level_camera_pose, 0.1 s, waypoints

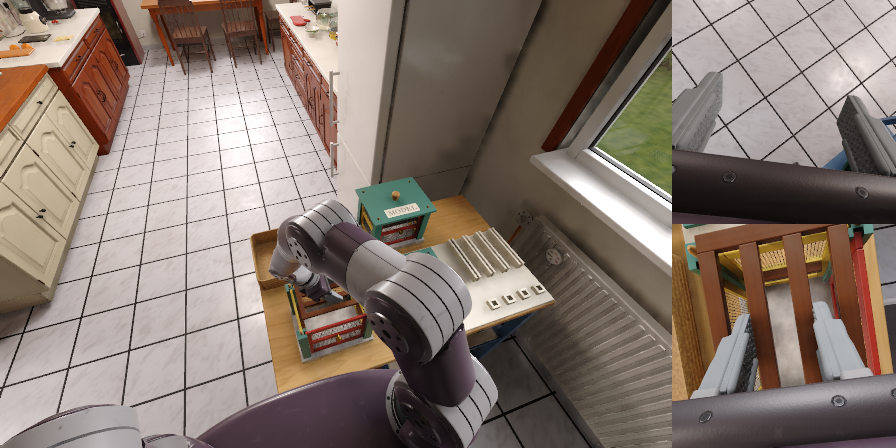R -6 761 411, 49 86 16, 30 0 -95, 46. L -474 658 -23, -61 73 31, 45 0 89, 94. Base. Camera 1778, 0 75 66, 100 0 0
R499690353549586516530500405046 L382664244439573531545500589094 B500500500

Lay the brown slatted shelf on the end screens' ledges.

R498695352549586515530500405036 L382664244439573531546500589094 B500501500
